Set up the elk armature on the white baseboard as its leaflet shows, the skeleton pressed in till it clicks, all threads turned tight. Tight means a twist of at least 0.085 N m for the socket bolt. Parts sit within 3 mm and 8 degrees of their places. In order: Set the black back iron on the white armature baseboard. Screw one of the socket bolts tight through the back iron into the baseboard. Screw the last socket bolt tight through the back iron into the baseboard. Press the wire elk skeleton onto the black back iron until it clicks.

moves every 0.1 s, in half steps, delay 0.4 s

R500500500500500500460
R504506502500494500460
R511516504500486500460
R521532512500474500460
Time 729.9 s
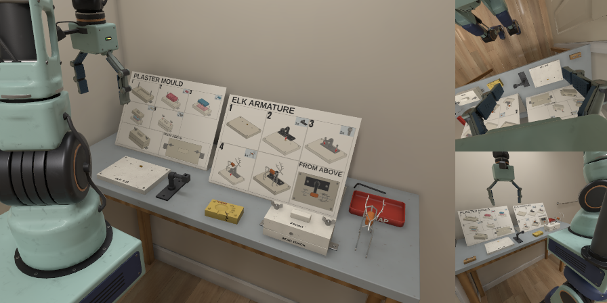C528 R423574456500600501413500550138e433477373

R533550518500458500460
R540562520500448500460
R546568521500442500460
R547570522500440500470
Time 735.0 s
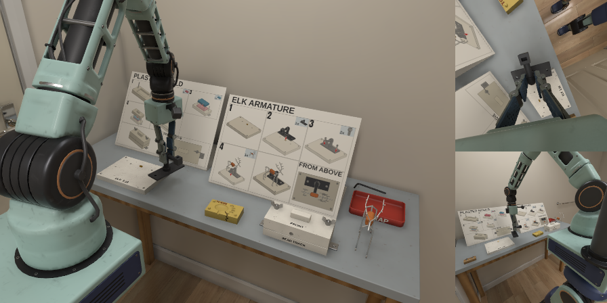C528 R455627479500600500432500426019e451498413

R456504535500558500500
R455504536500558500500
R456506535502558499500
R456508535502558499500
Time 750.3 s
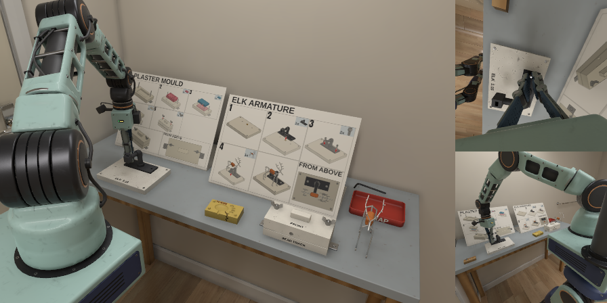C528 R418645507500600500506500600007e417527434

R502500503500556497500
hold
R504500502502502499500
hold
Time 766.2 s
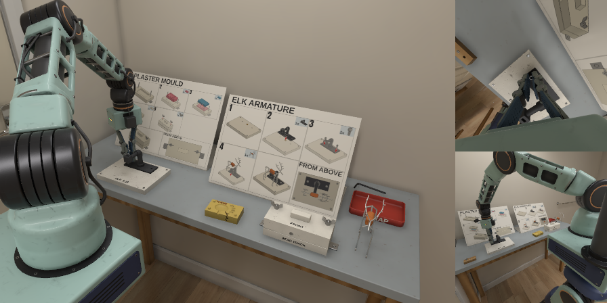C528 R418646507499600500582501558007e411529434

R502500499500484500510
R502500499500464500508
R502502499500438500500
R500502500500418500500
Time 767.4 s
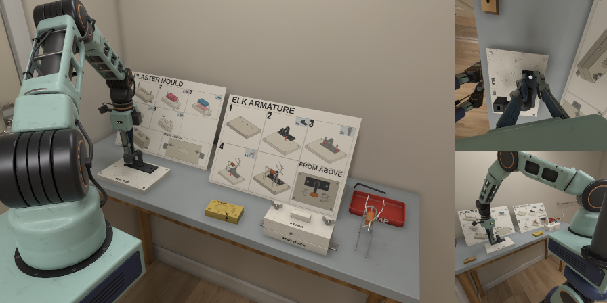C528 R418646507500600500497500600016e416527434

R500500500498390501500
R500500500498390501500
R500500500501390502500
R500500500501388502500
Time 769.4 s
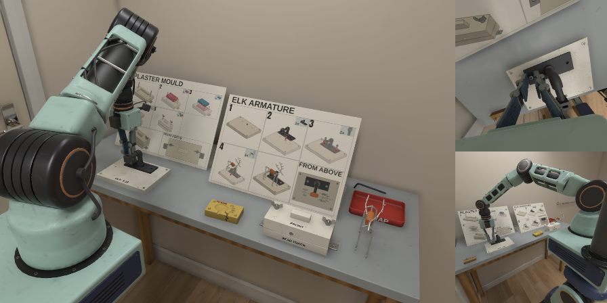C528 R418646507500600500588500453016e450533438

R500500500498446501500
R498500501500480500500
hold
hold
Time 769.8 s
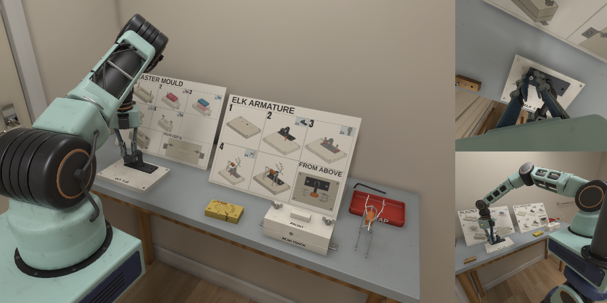C528 R418646507500600501596500529016e455536438

R500500500500518500484
R500500500500536500500e498500501
R500500500500560500500
R500500500500582500500
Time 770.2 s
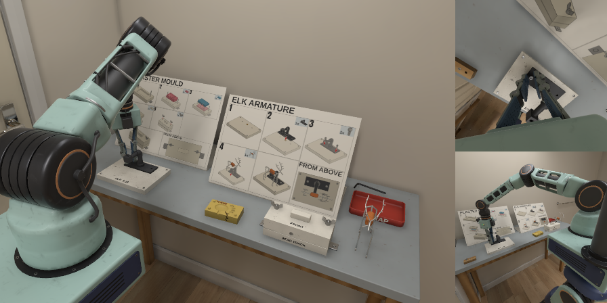C528 R418646507500600500590500544016e456538438

R500500500499600498500
R500500500499606498500
R500500500500612497500
R500500500500612497500
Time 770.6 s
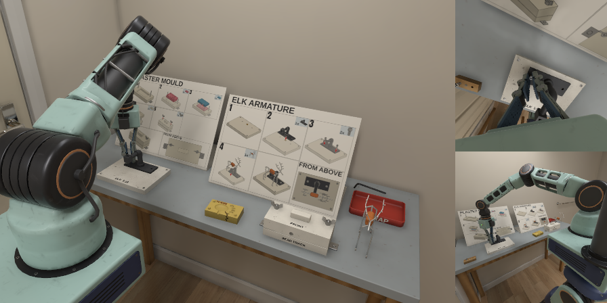C528 R418646507500600500599500511008e455537438

R500500500500610497500
R498500501500610500500
R498500501500612500500
R498500501499612498500
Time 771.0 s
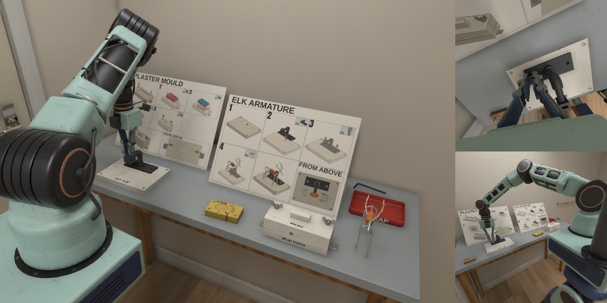C528 R418646507500600500577500436008e450533438

R498500501500612497500
R498500501500610497500
R498500501500610500500
R498500501500612500500
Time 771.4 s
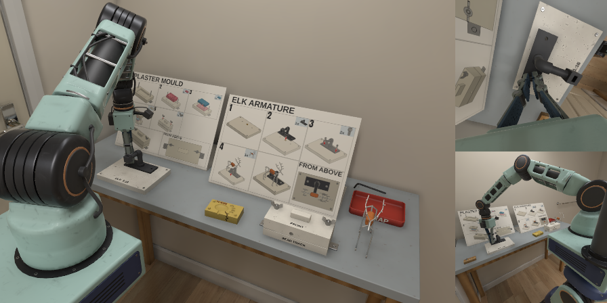C528 R418646507500600500504500400008e444530437

R498500501500614497500
R498500501500612497500
R498500501500610500500
R500500503500610500500
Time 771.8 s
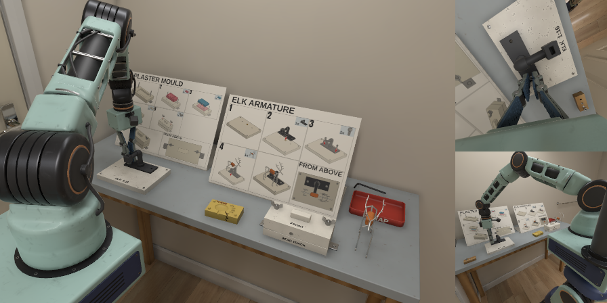C528 R418646507500600500429499430008e438528437

R500498503500610497500
R500498503500610497500
R500498503502610499500
R500498503502610499500
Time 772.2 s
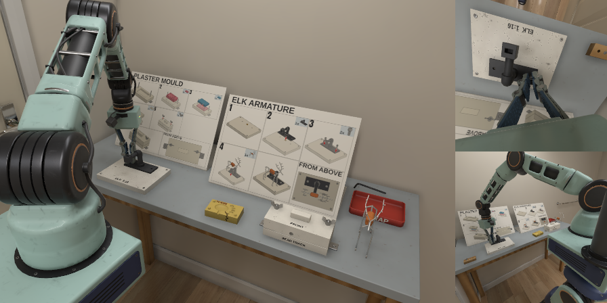C528 R418646507499600500400499506008e431526436

R500498503502612499500
R500498503500612497500
R500498503500610497500
R501498502502612499500
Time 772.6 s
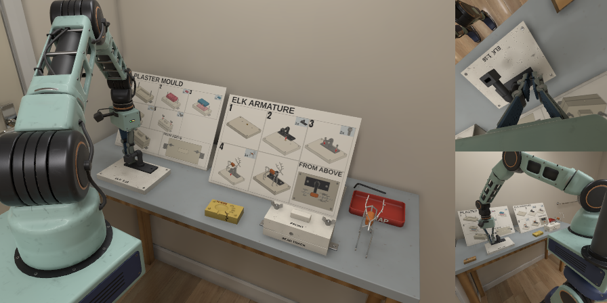C528 R418646507499600500437500578008e424526435

R501498502502612499500
R501498502500608497500
R498498501499602498500
R498498501502590499500
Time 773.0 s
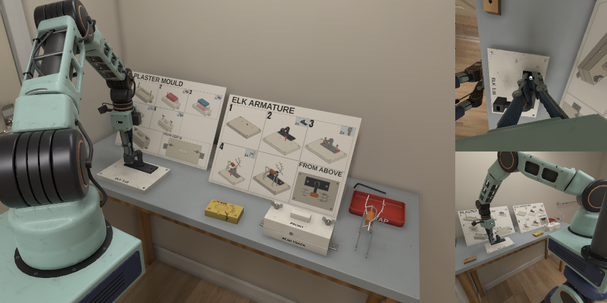C528 R418646507500600500517500599008e417527435

R498498501502554499500
hold
R498498501500502500500
hold
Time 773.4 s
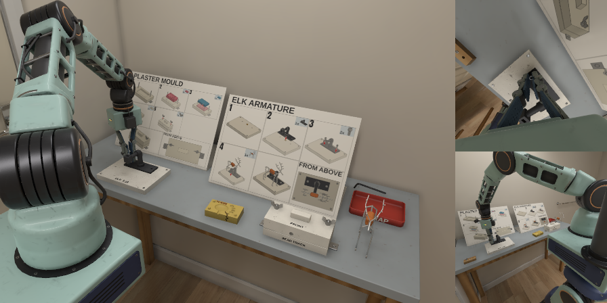C528 R418646507500600500582501558007e410529434

R498498501500496500510
R498498501500482500508
R500500500500466500500
R502502499500440500500
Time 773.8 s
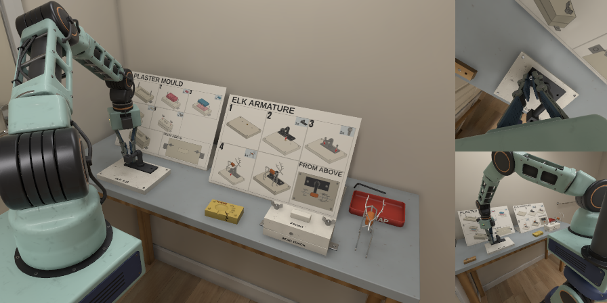C528 R418646507500600500590500543007e408530433

R503500498500416500500
R500500497498400501500
R500500500498394501500
R500500500498388501500
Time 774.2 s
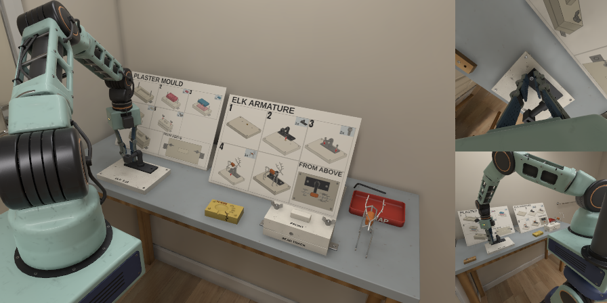C528 R418646508500600501581500559016e409529433

R500500500500390500500
R500500500501390502500
R500500500500390503500
R502500499498388501500
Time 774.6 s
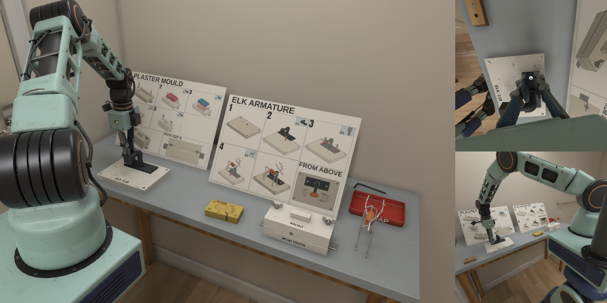C528 R418646507500600500518500598016e415528434

R500500500500388500500
R500500500500390500500
R500500500498390501500
R500500500498390501500
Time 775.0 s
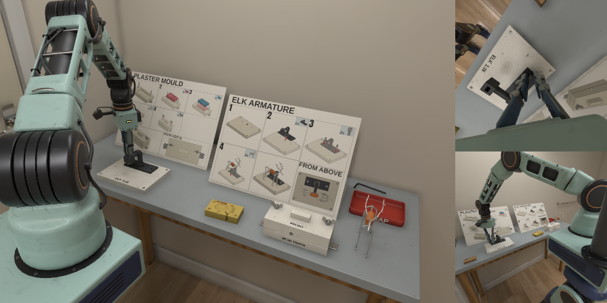C528 R418646507500600500439500579016e422526435

R500500500500390503500
R500500497501388502500
R502502499500388500500
R498500501500390500500
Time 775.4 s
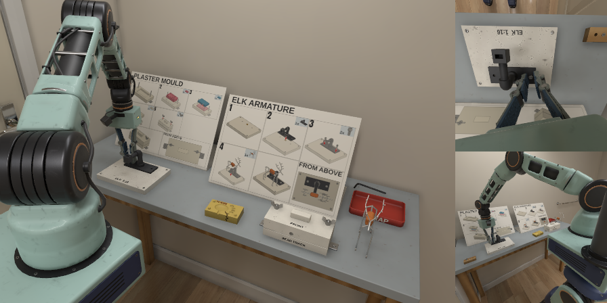C528 R418646507500600500400500508016e429527436

R498500501498390501500
R502500499498388501500
R502502499501388502500
R500502500501388502500
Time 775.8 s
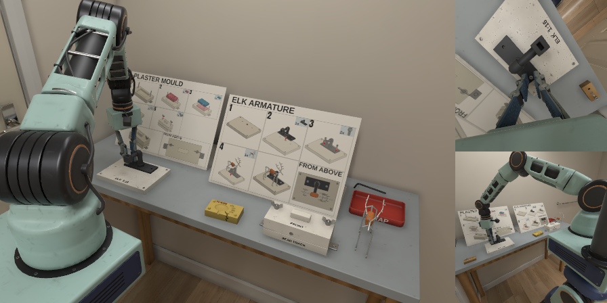C528 R418646507500600500427500431016e436527437

R500500500500390500500
R500500500498388501500
R500500500498390501500
R500500500501390502500
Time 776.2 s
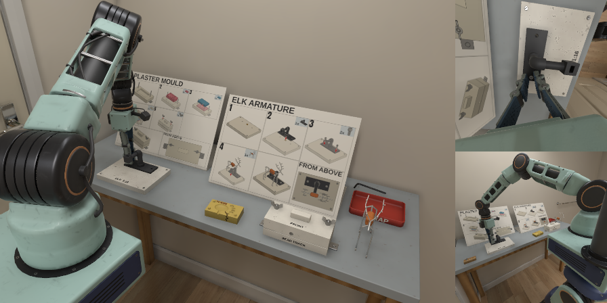C528 R418646507500600500503500400016e442529437

R500500500501388502500
R500500500500390500500
R500500500500390500500
R500500500498398501500e528522501
